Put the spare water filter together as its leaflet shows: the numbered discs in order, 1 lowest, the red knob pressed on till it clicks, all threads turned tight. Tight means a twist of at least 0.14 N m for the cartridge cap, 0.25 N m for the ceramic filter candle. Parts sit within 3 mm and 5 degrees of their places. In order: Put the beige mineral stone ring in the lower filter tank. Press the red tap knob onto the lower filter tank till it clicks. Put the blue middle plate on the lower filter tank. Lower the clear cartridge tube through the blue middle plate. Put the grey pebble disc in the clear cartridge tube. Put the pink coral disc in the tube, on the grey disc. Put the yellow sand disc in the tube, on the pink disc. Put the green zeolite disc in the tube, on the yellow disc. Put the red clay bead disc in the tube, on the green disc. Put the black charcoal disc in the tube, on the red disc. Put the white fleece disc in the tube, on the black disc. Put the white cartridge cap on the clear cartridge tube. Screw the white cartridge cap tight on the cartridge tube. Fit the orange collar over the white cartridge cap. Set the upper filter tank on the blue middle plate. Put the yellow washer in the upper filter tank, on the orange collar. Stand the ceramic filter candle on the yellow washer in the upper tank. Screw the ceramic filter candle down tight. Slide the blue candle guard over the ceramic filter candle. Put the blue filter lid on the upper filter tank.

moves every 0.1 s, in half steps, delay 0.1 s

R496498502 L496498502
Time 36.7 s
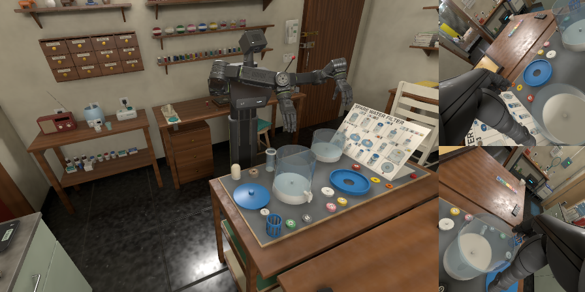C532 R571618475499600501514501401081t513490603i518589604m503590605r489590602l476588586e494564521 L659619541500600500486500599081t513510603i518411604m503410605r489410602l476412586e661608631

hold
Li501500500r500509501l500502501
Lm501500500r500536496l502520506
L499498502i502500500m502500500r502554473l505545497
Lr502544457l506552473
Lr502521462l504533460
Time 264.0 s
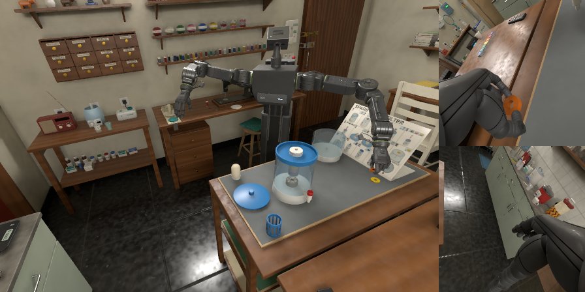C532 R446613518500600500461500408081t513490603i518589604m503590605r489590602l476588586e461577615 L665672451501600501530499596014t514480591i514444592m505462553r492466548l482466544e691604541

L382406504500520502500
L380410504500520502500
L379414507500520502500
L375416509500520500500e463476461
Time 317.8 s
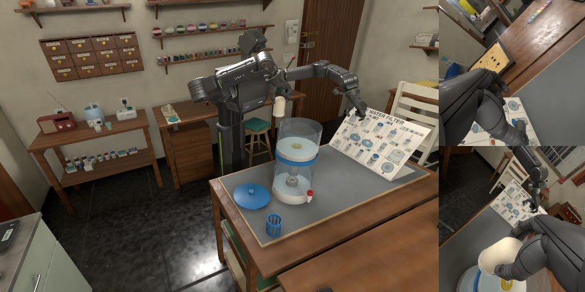C532 R561590480499600501592501539043t514511604i520566605m505567605r492536547l482535542e473572483 L663630506500600500461500592034t513493593i513429593m505463562r492466556l482467550e652588603

R565538392499496498500t500523496m500490498e592496487
R560564401499496498500e586516484
R546588424497496500500e567530482
R530602448497496500500
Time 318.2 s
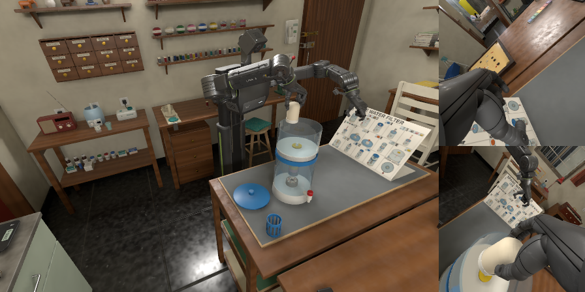C532 R572593463500600501591500542043t514511605i520566605m505567605r492536547l482535542e487570481 L663631505500600500461500592034t513493593i513429593m505463562r492466556l482467550e652588603

R515596471
R505578488
R500548497
R498526501
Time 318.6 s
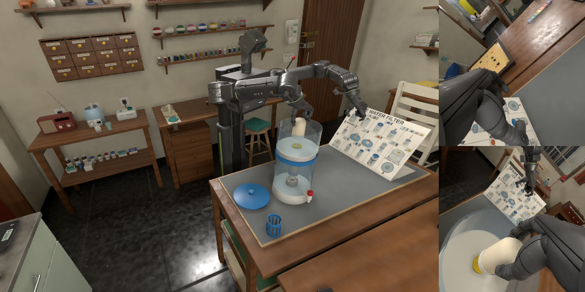C532 R576608456500600501590500543043t513511605i520566605m505567605r492536547l482535542e492576478 L663630505500600500461500592034t513493593i513429593m505463562r492466556l482467550e652588603

hold
hold
hold
hold
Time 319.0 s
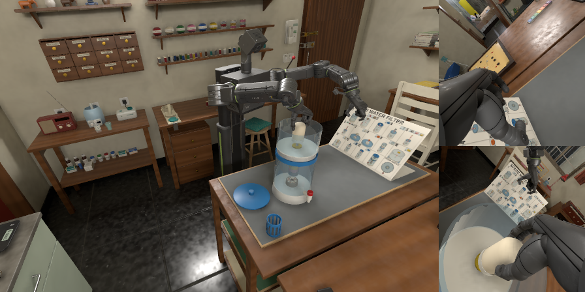C532 R576611456500600500590500543043t513511605i520566605m505567605r492536547l482535542e491578478 L663630506500600500461500592034t513493593i513429593m505463562r492466556l482467550e652588603

R501506510496500501500
R503514516494500502500
R503520516
R501524510
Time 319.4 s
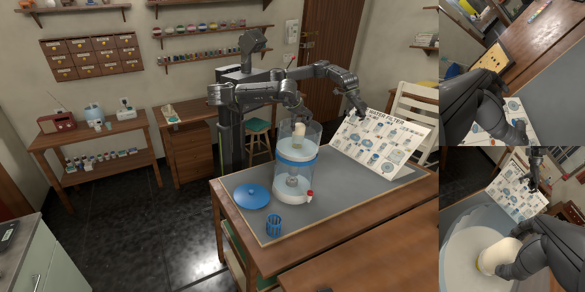C532 R577613457499600498590501543043t513511605i520566605m505567605r492536547l482535542e491578478 L663630505500600500461500592034t513493593i513429593m505463562r492466556l482467550e652588603

R500524506
R500522503
R498514501t500522495
hold
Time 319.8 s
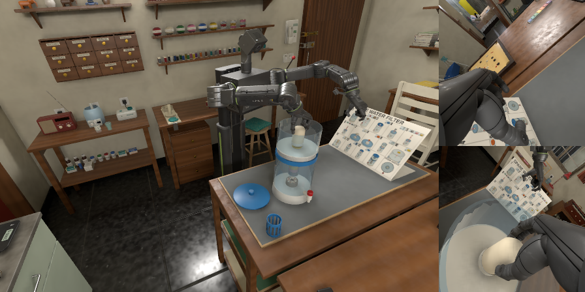C532 R577617458499600498590502543043t513511605i520566605m505567605r492536547l482535542e490580478 L663630505500600500461500592034t513493593i513429593m505463562r492466556l482467550e652588603

hold
hold
R498502501498506501500t502531492i499484497m500485496e501494502
R498504501498512501500t502533491i499483497m500484496e497492503
R498506501500524500500t502534490i498483496
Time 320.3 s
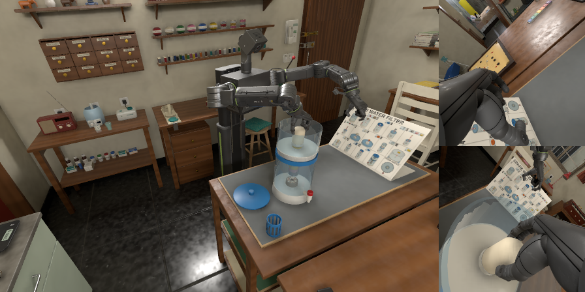C532 R577617458499600498590502543043t513511604i520566605m505567605r492536547l482535542e490580477 L663630506500600500461500592034t513493593i513429593m505463562r492466556l482467550e652588603

R497508500500540500500
R497508500500568500500e468474512
R497508500498594501500e464454520
R498508501500612500500e474438528
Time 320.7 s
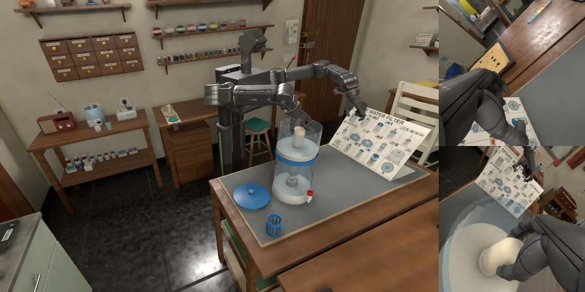C532 R577618458498600498597502524042t511511604i520565605m505567605r492536547l482535542e487578478 L663630506500600500461500592034t513493593i513429593m505463562r492466556l482467550e652588603

R498506501500620500500e488440526
R498506501500624497500t505533490m500483495e505450522
R498506501499624498500
R498506501499626498500e544468512
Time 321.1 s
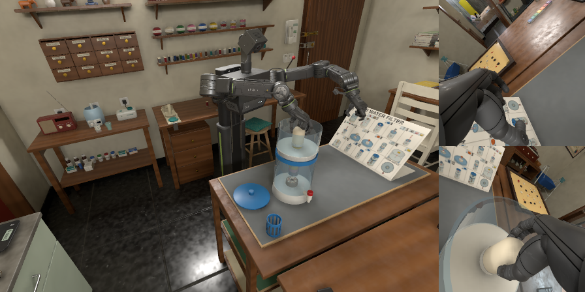C532 R577618458496600500593503462042t511512604i520566605m505568605r492536547l482535542e483568482 L663630506499600500461500592034t513493593i513429593m505463562r492466556l482467550e652588603

R498506501499626498500
R498506501499628498500e584464518
R498506501497626500500e600456528
R497506503498626501500t506532491i498481496e618442546
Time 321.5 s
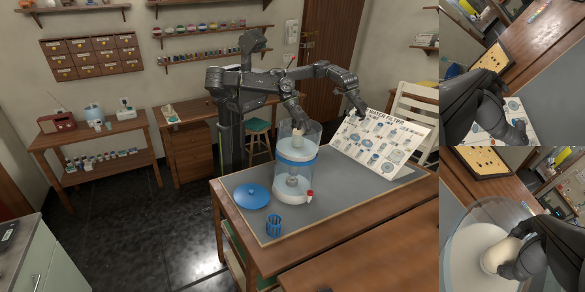C532 R577618457498600502548503412042t511513604i520566605m506569605r492536547l482535542e491562485 L663630506500600500461500592034t513493593i513429593m505463562r492466556l482467550e652588603

R498508504498620501500e626438561
R498506504498590501500e599454554
hold
hold
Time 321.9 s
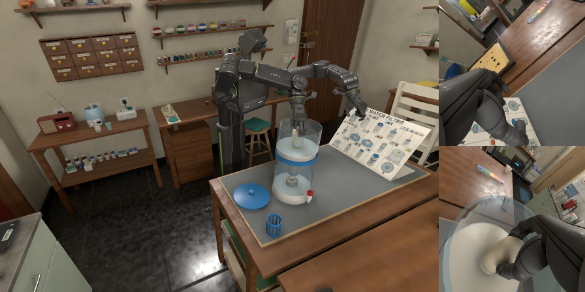C532 R577618457499600503486503401042t513513604i520567605m506568605r492536547l482535542e508553493 L663630506500600500461500592034t513493593i513429593m505463562r492466556l482467550e652588603

hold
hold
hold
R498504504498500501500t503525494i499486497m499486497
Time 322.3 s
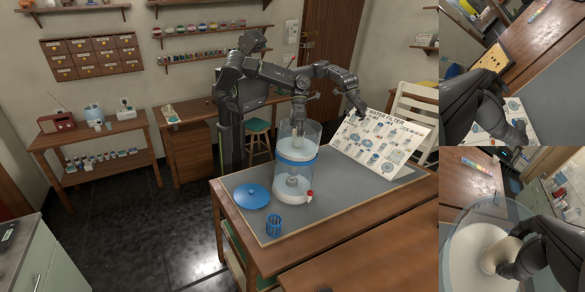C532 R577618457499600502477502403042t513512604i520567605m506568605r492536547l482535542e511552495 L663630506500600500461500592034t513493593i513429593m505463562r492466556l482467550e652588603

R498502504497500500500t501508499i500495499m500495499
R498500504496492498500t500499500i500501500m500501500
R498500501499484498500t500499500
R498500501499472498500t500498500i499501500m500501500
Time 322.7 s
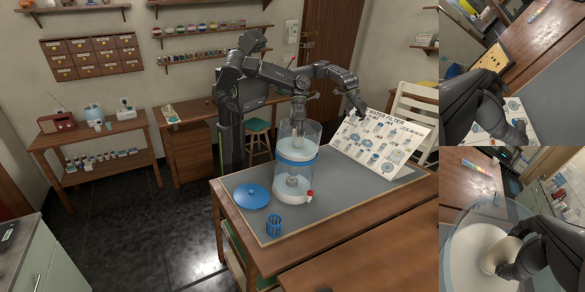C532 R577618457499600501478501402046t513511604i520568605m506570605r492536547l482535542e511551495 L663630506500600500461500592034t513493593i513429593m505463562r492466556l482467550e652588603

R499500498500456500500t500498500i500502500m500502500
R498500501500426500500t500493500i500505500m500505500r500499501l500499501
R498498501500396500500t499492500i500506500m500507500r500500503e402554447
R497498503500376500500t499495500i500503500m500504500r500500504l500499503e383588431
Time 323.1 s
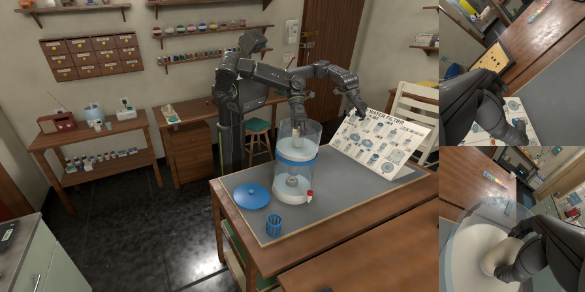C532 R578618457499600501507501400054t513506604i520572605m506573605r492536548l482535543e505552493 L664631506499600500461500592034t513493593i513429593m505463562r492466556l482467550e652588603

R496496501499366498500t499499500m499500500r500497504
R493496498499364498500m500498500r500498504l501499505
R494496500500362497500t500501500r500499504
R496498501500360497500
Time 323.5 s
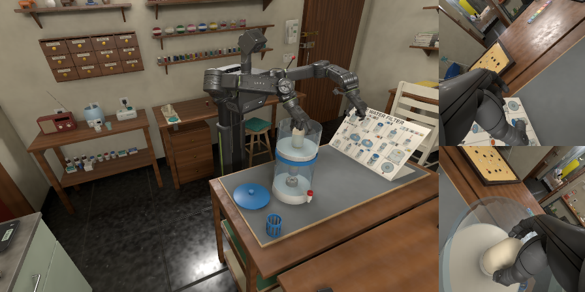C532 R578618458497600501571503430058t513504604i520574605m505575605r492533553l482533547e488565484 L663630505500600500461500592034t513493593i513429593m505463562r492466556l482467550e652588603

R497498500500360497500r500500502
R499498498499360496500l500500501
R498498501502360496500l500500501e549556477
R500500503503360497500
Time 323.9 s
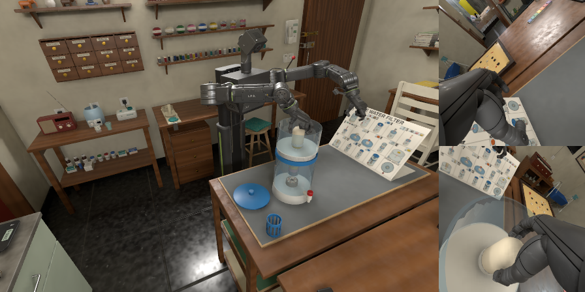C532 R577618457497600499600503499058t513504604i520574605m506575605r492534555l482533549e483577479 L663630506500600500461500592034t513493593i513429593m505463562r492466556l482467550e652588603

R500498506503366497500e595532487
R501498507502400496500
R500498506502442496500
hold
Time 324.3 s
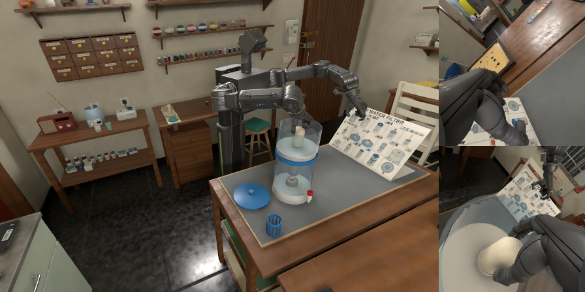C532 R578618458499600499580501560058t513504604i520574605m506575605r492534555l482533550e495583476 L663631505500600500461500592034t513493593i513429593m505463562r492466556l482467550e652588603

hold
hold
hold
R500500503500502500500t500504500i500496500m500497500
R500502506501504502500t500506500i500494500m500495500
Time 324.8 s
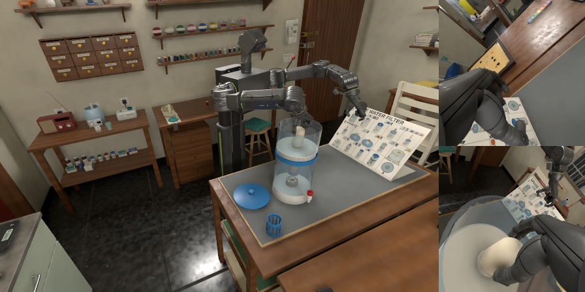C532 R578618458500600500576500565058t513504604i520574605m506575605r492534555l482533550e497584476 L663630506500600500461500592034t513493593i513429593m505463562r492466556l482467550e652588603

R498502504500508500500i500494500m500495500
R498500504500510500500t500501500i500494500m500495500
R498498501500516500500i500495500m500495500
R500498500500522500500t501500500i500495500m500495500
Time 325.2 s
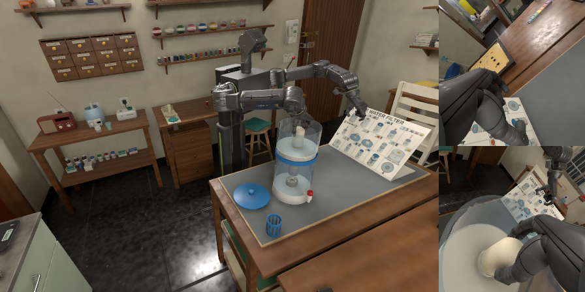C532 R578618458500600500578500563050t512506604i520567605m506569605r492534555l482533550e496584476 L663630505500600500461500592034t513493593i513429593m505463562r492466556l482467550e652588603

R500500500500532500500i500495500m500495500
R500504500499540498500i500501500m500495500e473490502
R498504501500546497500t501502500i500501500m499500500
R499506498499552498500t501515500i499495500m499496499r500500499
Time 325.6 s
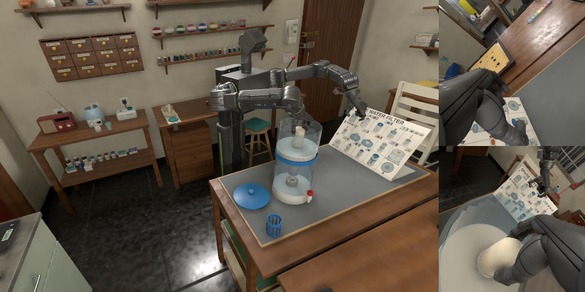C532 R578618458499600500586501550047t512505604i520564605m506564605r492534555l482533550e493583476 L663630506500600500461500592034t513493593i513429593m505463562r492466556l482467550e652588603

R499504498500574500500t502528496i499488498m499490497r500500497l500500498
R500502497500596500500t503536492i498483496m500484495e455464515
R502500499500614497500l501500498
R502500499500622497500t504535492i498482496m500483495r500500498l501501498e477430528
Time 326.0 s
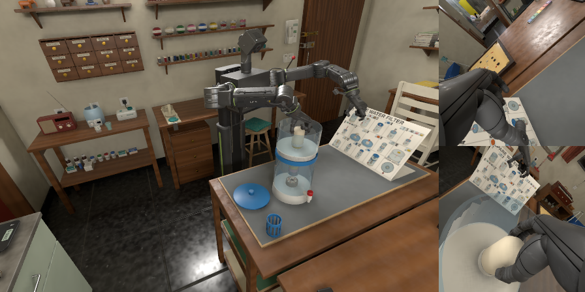C532 R578619457498600500599502515043t511508604i521564605m505564605r492534553l482533548e486580478 L663630506500600500461500592034t513493593i513429593m505463562r492466556l482467550e652588603

R500500497499626496500r500500498
R500500497499628496500t505535491r500500498l500500498e521436524
R499500496499628496500
R499500496497628497500r500500498l500500498
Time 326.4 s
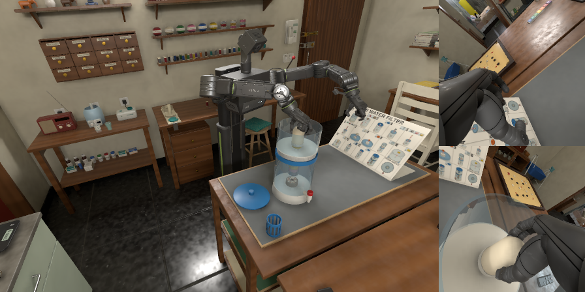C532 R578619457498600501586502450043t510508604i521562605m506563605r492534551l482534546e484569482 L663630506500600500461500592034t513493593i513429593m505463562r492466556l482467550e652588603

R499500496497630497500
R499500496497630500500e600448530
R496502495497630500500t507536491r500501498l500501499e613448540
R496502498497624500500e619444553
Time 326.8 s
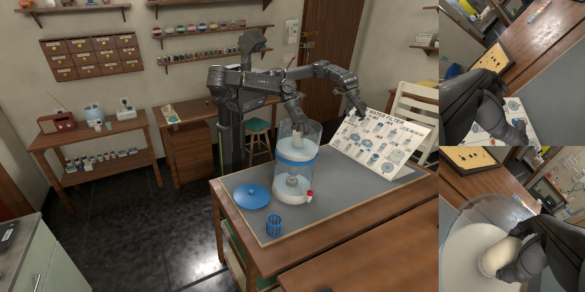C532 R577619456500600502534502406043t510508604i521562605m506563605r492534549l482534544e494561485 L663630506500600500461500592034t513493593i513429593m505463562r492466556l482467550e652588603

R496502498497592500500
R497500500
hold
hold
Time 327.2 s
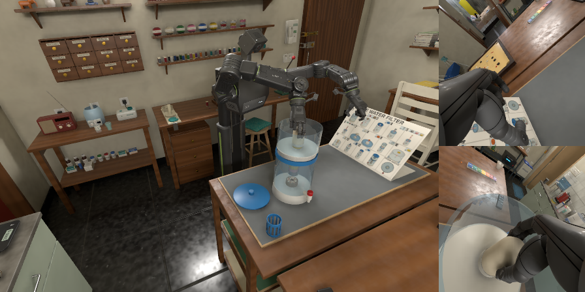C532 R577619456501600500480500402043t510508604i521562605m506563605r492534548l482535544e508554492 L663630506500600500461500592034t513493593i513429593m505463562r492466556l482467550e652588603

Rt508536491r500501499l500500499
hold
Rt506528495i497487497m499488496e510498505
R500496500500500503500t501510499i499496499m500496499r500500501
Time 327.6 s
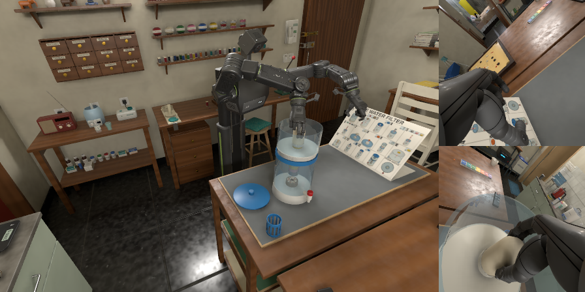C532 R577619456501600500477500403043t511508604i521562605m506563605r492535547l482535543e509554492 L663630506500600500461500592034t513493593i513429593m505463562r492466556l482467550e652588603

R500490500t499500500i501500500m500501500r500499501l500500501e513490512
R501490502500494503500t499499500i501501500m501501500e506490510
R503490503501484502500t500499500i500502500m500502500
R502494506501472502500t500499500i500503500m500502500
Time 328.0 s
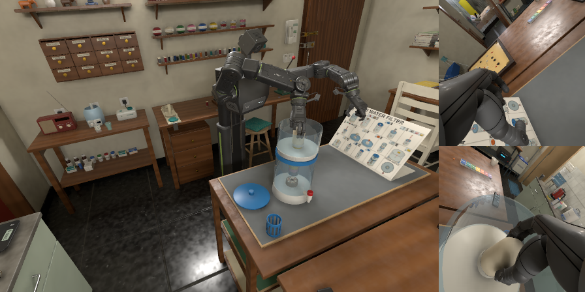C532 R577619455500600500477500403047t510505604i521563605m506565605r492534548l482535543e510553494 L663631505500600500461500592034t513493593i513429593m505463562r492466556l482467550e652588603

R502496506500456500500t500496500i500507500m500506500r500500501l500500501
R502498506500426500500t501496500i499509500m500510500r500499503l501499503
R502498506500396500500t502499500r500499503l500500503e403552449
R500498506500376500500t502502500m500504500r500500505l501499504e387580436
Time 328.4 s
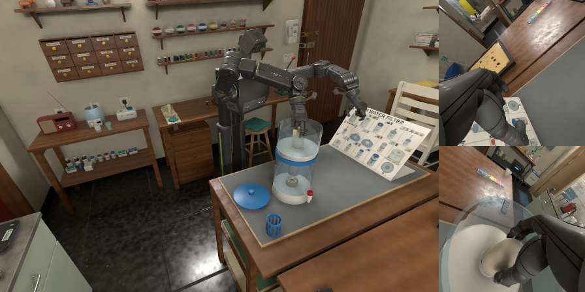C532 R578618456499600500500500400056t511502604i521570605m506571605r492534549l482534545e505553493 L663630506499600500461500592034t513493593i513429593m505463562r492466556l482467550e652588603

R495498504499366498500
R494498502499364498500m500499500l500499502
R494498502500362497500t500501500r500500502l500499502
R497498503500360497500
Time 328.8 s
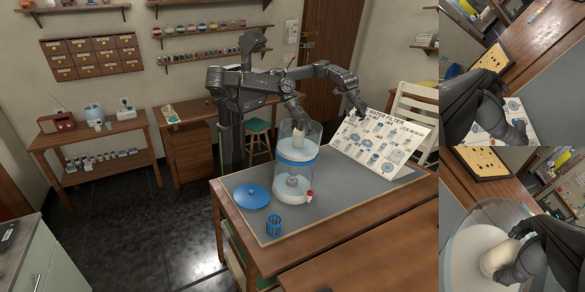C532 R578618457498600500564502423058t512504604i520574605m506575605r492534554l482533549e489564484 L663630505500600500461500592034t513493593i513429593m505463562r492466556l482467550e652588603

R497498503500360497500
R496498501500360497500
R496498501502360496500e547560475
R495498504503360497500
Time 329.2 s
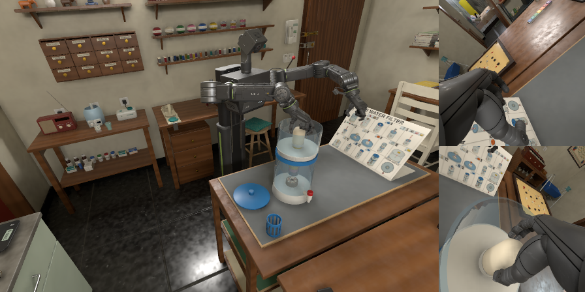C532 R578618457497600499599503489058t512504604i520574605m506574605r492534555l482533550e484577479 L663630506500600500461500592034t513493593i513429593m505463562r492466556l482467550e652588603

R498498507503366497500e595534487
R499498508502400496500
R501498507502442496500
hold
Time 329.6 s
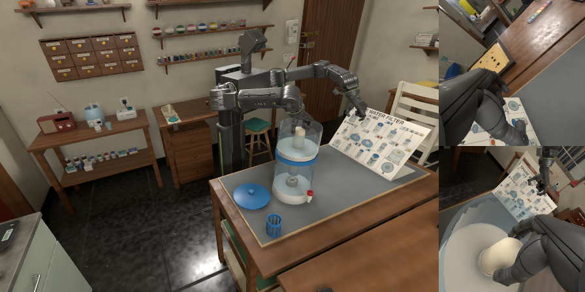C532 R578618457499600499582501557058t512504604i520574605m506574605r492534555l482533550e495583476 L663631505500600500461500592034t513493593i513429593m505463562r492466556l482467550e652588603

R497498503
hold
Rt500501500
Rt500504500i500497500m500497500
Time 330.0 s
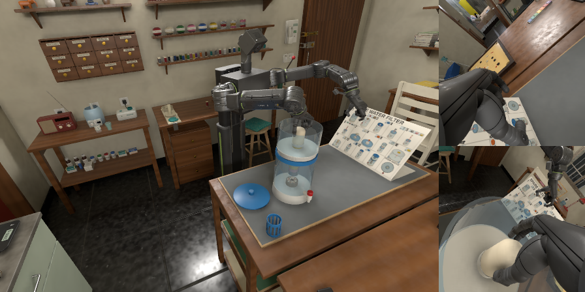C532 R578618458501600499576500565058t513504604i520574605m506574605r492534555l482533550e497584476 L663630506500600500461500592034t513493593i513429593m505463562r492466556l482467550e652588603

R498500504501502502500t500506500i500495500m500495500
R498502504501504502500t500501500m500495500
R497502503501508502500i500495500m500495500
R498500501501510502500i500495500m500495500
R497498500500516500500i500495500m500495500
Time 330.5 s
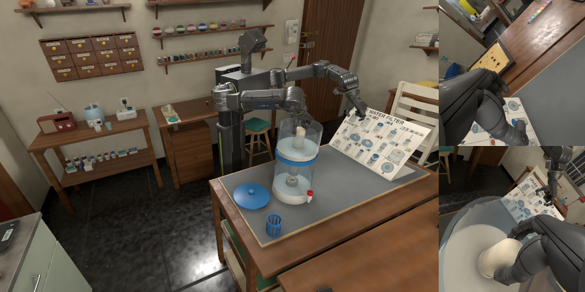C532 R578618458500600500577500564052t512505604i520569605m506569605r492534555l482533550e497584476 L663630505500600500461500592034t513493593i513429593m505463562r492466556l482467550e652588603

R497498500500522500500i500495500m500495500
R497500500500530500500i500495500m500495500
R497504500499540498500i500497500m500499500e470490502
R497504500499546498500t501514500i499495499m500494498l500500499
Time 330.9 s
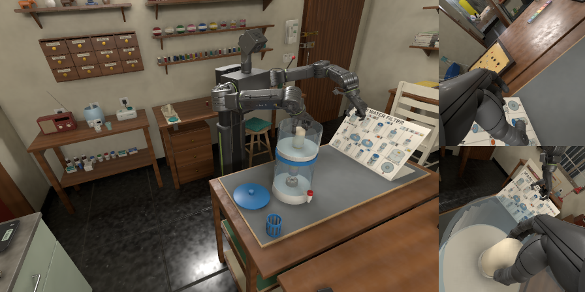C532 R578618458499600500583500555047t512505604i520563605m506565606r492534555l482533550e495584476 L663630506500600500461500592034t513493593i513429593m505463562r492466556l482467550e652588603

R499506498499548498500t502528496i498490497m499489496r500500498l500500498
R499504498500548500500t503536492i498485496m499484494l501500498
R499504498502546499500i498484496r500500497l501501498
R500502497502544499500t502534492i498483496m500482494l501501498
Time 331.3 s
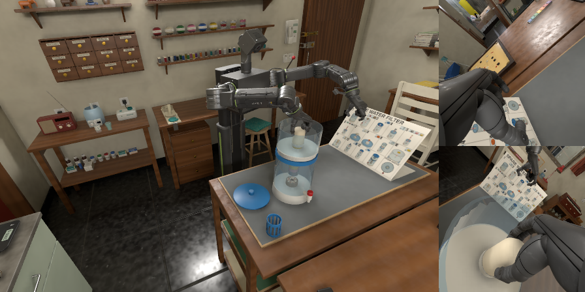C532 R578619457499600500595501532043t513508604i520562605m505564605r492534554l482533548e489581477 L663630506500600500461500592034t513493593i513429593m505463562r492466556l482467550e652588603

R500504497500542497500r500500498l500500498
R500502500499542498500r499500498l500500498e484478509
R499502498499542498500
R499502498500542500500r500500498l500500498
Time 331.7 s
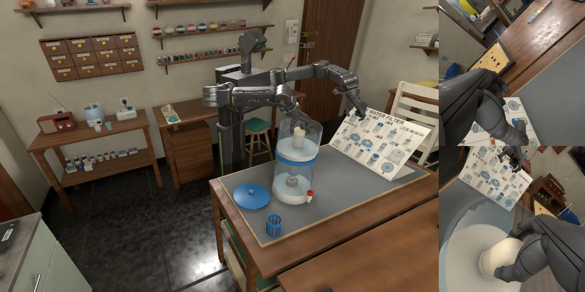C532 R578619457500600500600500509042t513508605i520562605m506564605r492534551l482533546e485579478 L663630506500600500461500592034t513493593i513429593m505463562r492466556l482467550e652588603

R499502498500542500500
R499502498500544500500r500501498l500501498
R497502497499544498500
R497502497499542498500e501472510
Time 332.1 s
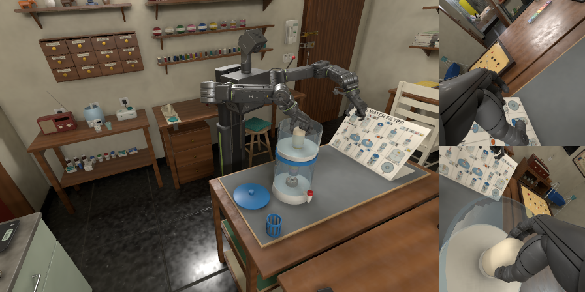C532 R578619457499600501599501485042t512508605i520562605m506564605r492534549l482533544e483575480 L663630506500600500461500592034t513493593i513429593m505463562r492466556l482467550e652588603

R497502497499542498500
R497502497500542500500r500501499l500501499
R497502497500542500500
R497502497500542500500
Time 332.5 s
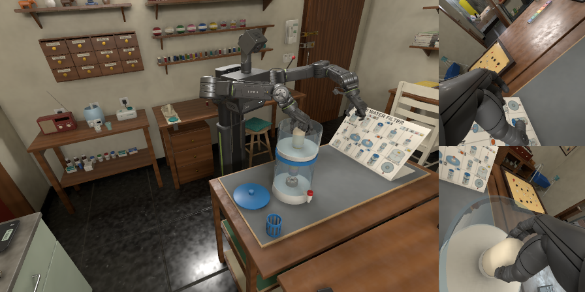C532 R578619457500600500593500463042t512508605i520562605m506564605r492535548l482535543e483571481 L663630506500600500461500592034t513493593i513429593m505463562r492466556l482467550e652588603

R497502497499544498500
R497502497499544498500e513490502
R497502497499544498500
R497502497499542498500
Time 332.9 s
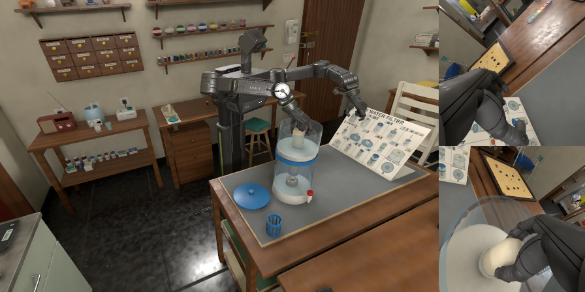C532 R578619456500600501582500442042t512508605i520562605m506564605r492535547l482535542e484567483 L663630506500600500461500592034t513493593i513429593m505463562r492466556l482467550e652588603

R496502495500542500500
R496502495500542500500
R497502497500544500500
R496502498499544498500
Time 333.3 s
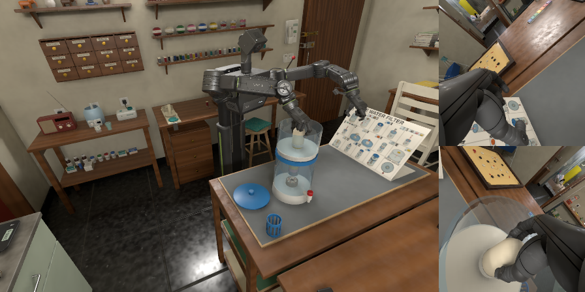C532 R578619456500600501566501425042t512508605i520561605m506564605r492535547l482535542e487566483 L663630506500600500461500592034t513493593i513429593m505463562r492466556l482467550e652588603

R496502498497544500500
R495502497498542501500e535480510
R495502497498542501500t504535491m499483495r500501499
R495502497500544500500
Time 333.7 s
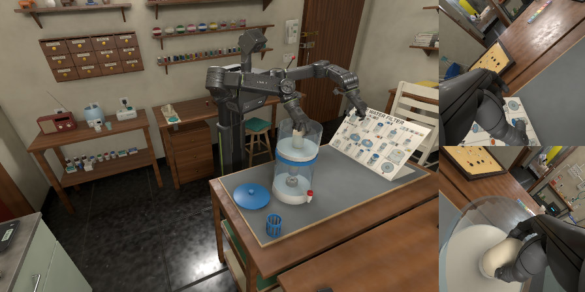C532 R578619456500600501547500411042t512508605i520561605m506564605r492535547l482535542e491563484 L663630506500600500461500592034t513493593i513429593m505463562r492466556l482467550e652588603

R495502497500544500500
R495502497500544500500
R496502498498542501500e543480516
R494502500498542501500
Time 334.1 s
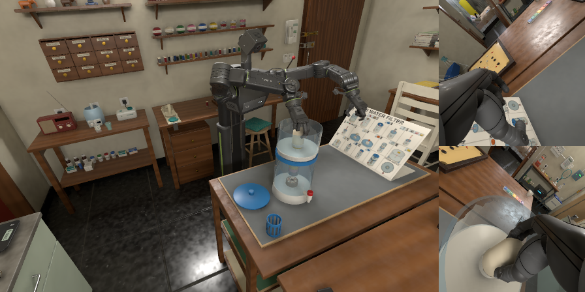C532 R578619455501600501524501403042t513508604i520561605m505563605r492536547l482535542e496560486 L663630506500600500461500592034t513493593i513429593m505463562r492466556l482467550e652588603

R494502500498542501500
R494504500500544500500e543488513
R494504500500544500500e547484518
R494504500500544500500e551478525
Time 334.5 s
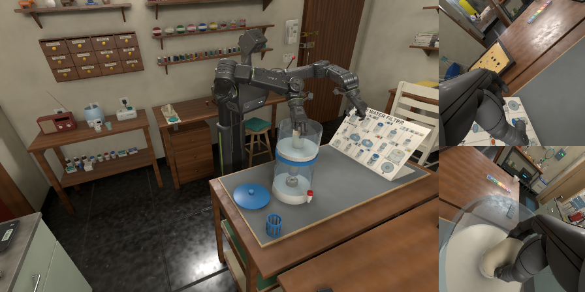C532 R578619455501600500502500400042t513508604i520562605m505563605r492536547l482535542e502558488 L663630506500600500461500592034t513493593i513429593m505463562r492466556l482467550e652588603

R494504500498540501500e550478528
R494504500498530501500
hold
hold
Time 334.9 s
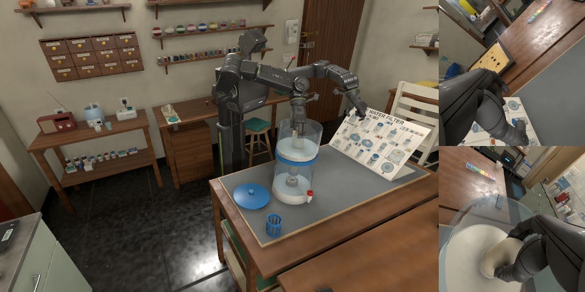C532 R577619455501600500480500402042t513508604i520562605m505563605r492536547l482535542e509554492 L663631506499600500461500592034t513493593i513429593m505463562r492466556l482467550e652588603

Rt502534492
hold
hold
R496498501501500502500t500518498i499492499m500491498
R496492501503498503500t501500500i500500501m500499500
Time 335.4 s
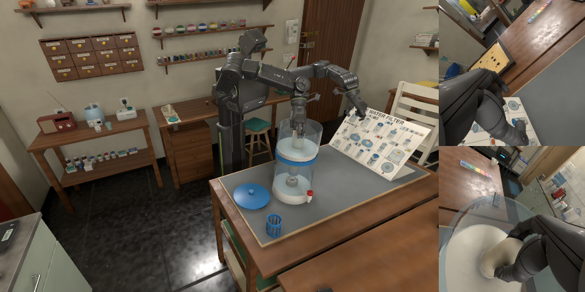C532 R577619455501600500477500403042t513508604i520562605m505563605r492536547l482535542e510554493 L663630506499600500461500592034t513493593i513429593m505463562r492466556l482467550e652588603

R496492501501492504500t500499500i500501500m500501500
R497492503500484503500t500499500i500501500m500501500
R498494504500472500500t500499500i500502500m500502500
R498496504500456500500t499499500i500503500m500503500e467500492
